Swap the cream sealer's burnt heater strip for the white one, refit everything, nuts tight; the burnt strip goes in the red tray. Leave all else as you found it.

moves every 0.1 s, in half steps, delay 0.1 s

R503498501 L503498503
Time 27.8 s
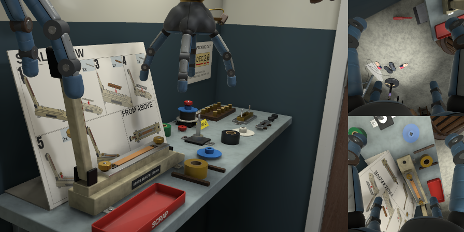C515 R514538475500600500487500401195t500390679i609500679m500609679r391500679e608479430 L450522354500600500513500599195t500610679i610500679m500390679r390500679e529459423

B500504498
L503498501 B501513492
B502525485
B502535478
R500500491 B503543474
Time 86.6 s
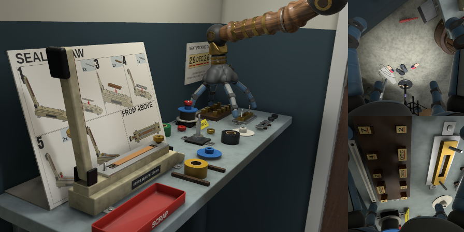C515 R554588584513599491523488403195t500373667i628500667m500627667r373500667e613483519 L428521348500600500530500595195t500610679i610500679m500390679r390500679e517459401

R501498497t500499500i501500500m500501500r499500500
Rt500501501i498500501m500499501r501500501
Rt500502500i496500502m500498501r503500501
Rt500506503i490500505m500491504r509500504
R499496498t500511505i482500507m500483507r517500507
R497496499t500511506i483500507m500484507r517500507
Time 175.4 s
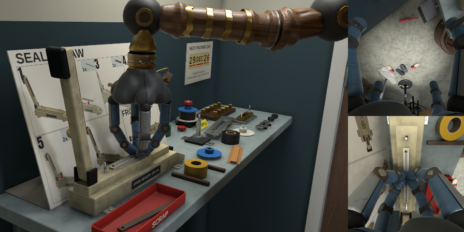C515 R488573441499600501525501403008t500487678i515502678m502514678r487498678e593498455 L428521347500600500530500595195t500610679i610500679m500390679r390500679e518458401

hold
Rt500503498i496498497m498496497r505502497
Rt500497500i501498499m498501499r499502499
Rt500491501i507498501m498507501r492502501
Rt500489501i509498501m498509501r490502501
Rt500490502i508499502m498509502r490502502
Rt500494501m499507501r495501501
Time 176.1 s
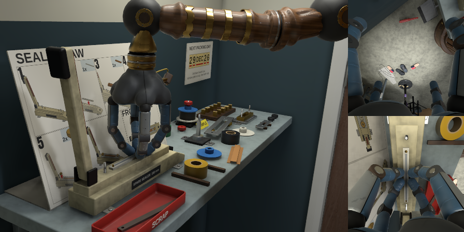C515 R488574441499600501525501403019t500480678i520500678m501519678r481500678e593498455 L428522347500600500530500595195t500610679i610500679m500390679r390500679e518458401

Rm499505501
Rm499504501r499500500
R503494501i502500501
R503480501
R515470509500498500500t500501500m500499500
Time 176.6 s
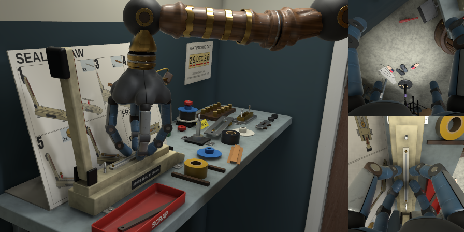C515 R488573441499600501525501403032t500474679i524500679m499526679r476500679e593498455 L428521347500600500530500595195t500610679i610500679m500390679r390500679e518458401

R537468525501494497500t500502500i500500499m501498500
R557470540499492498500i499500500
R571472551500490500500
R581478558500490500500m500499500
R584486561499490498500
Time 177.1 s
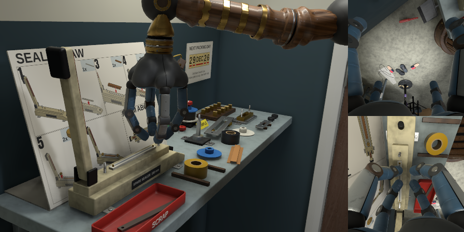C515 R499565449499600501531501405029t500476679i524500679m500525679r476500679e604500457 L428522347500600500530500595195t500610679i610500679m500390679r390500679e518458401

R584494561501490497500t500499500i502500500m500501500r499500500
R584498561501490497500
R586500560501490497500t500499500
R585500558501490497500
R583506559499490498500
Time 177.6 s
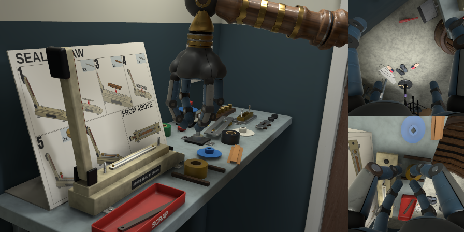C515 R522563465499600500540500408030t500475679i525500679m500525679r475500679e627501457 L428521347500600500530500595195t500610679i610500679m500390679r390500679e517458401

R583514559500490500500
R580526556502490499500e563490503
R576540552501490497500
R563554544500492500500
R548560533500496500500
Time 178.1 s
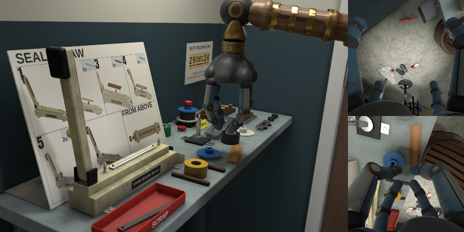C515 R544569481500600500549500413031t500475679i525500679m500525679r475500679e645498456 L428521347500600500530500595195t500610679i610500679m500390679r390500679e517458401

R531556521
R515544509
R505528502
hold
hold
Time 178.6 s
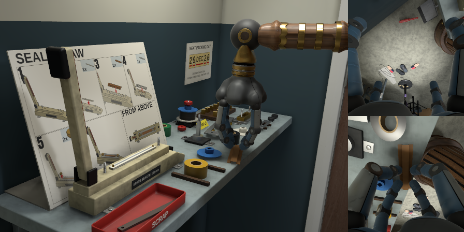C515 R551583486500600499551499414031t500475679i526500679m500525679r475500679e650497456 L428521347500600500530500595195t500610679i610500679m500390679r390500679e517458401

hold
hold
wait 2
R501500497
hold
hold
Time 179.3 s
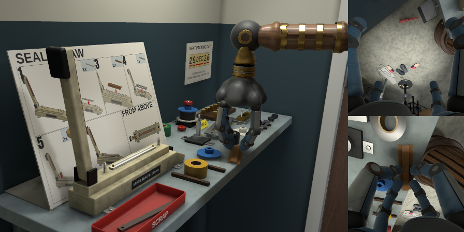C515 R551583486500600500551500414031t500475679i526500679m500525679r475500679e650497456 L428521347500600500530500595195t500610679i610500679m500390679r390500679e517458401

hold
R502508499
R500518500
R500526500503500501500
R502528499
R503518497
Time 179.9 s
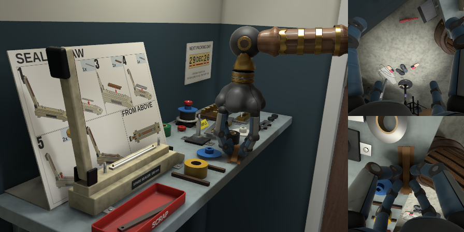C515 R551588486500600501551500414030t500475679i525500679m500525679r475500679e649497456 L428521347500600500530500595195t500610679i610500679m500390679r390500679e517458401

Rt500503500i497500500m500497500r502499500
Rt500505500i495500500m500496500r504499500
Rm500496500
Rt500505500i496500500m500496500r504500500
Rt500499500i501500500m500501500r504500500
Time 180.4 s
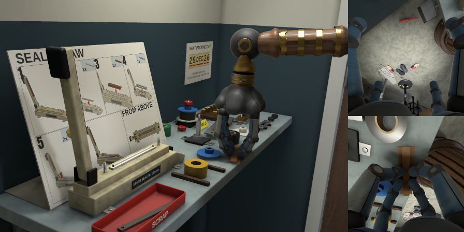C515 R551588486500600501551501414022t500480679i521500679m500521679r479500679e649497456 L428521347500600500530500595195t500610679i610500679m500390679r390500679e517458401

Rr504500500
Rt500502499i497500499m499497499r501500499
Rt500506498i492500497m499493497r505500497
R504508500i491500497m499492497r505500497
R504500500r506501497
R504492498
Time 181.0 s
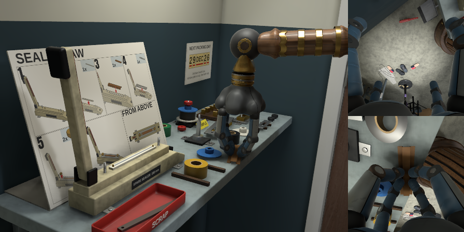C515 R551588486500600501551501414018t500482678i519501678m501520678r482499677e649497456 L428521347500600500530500595195t500610679i610500679m500390679r390500679e517458401

R502480499t500504498i494498497m499494497
R502472499t500504498i494498497m498494497r506502497
R504480498
hold
hold
